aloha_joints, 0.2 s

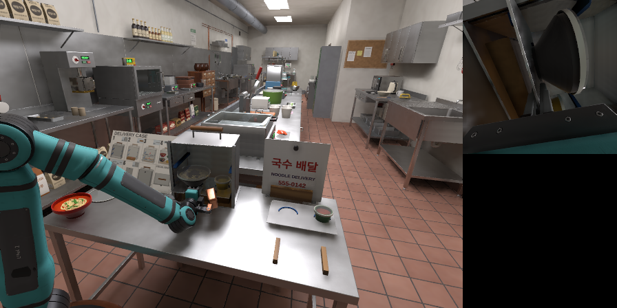R joints 58 2 135 120 64 -53, 532 -431 82, 99 -12 -1, 0 -1 100, 3. Base. Camera -412 -630 634, 93 5 -36, 6 -100 1
[1.018, 0.028, 2.356, 2.095, 1.124, -0.928, 0.03, 0.000, 0.000, 0.000]

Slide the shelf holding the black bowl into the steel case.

[0.967, 0.064, 2.321, 2.151, 1.113, -0.951, 0.00, 0.000, 0.000, 0.000]
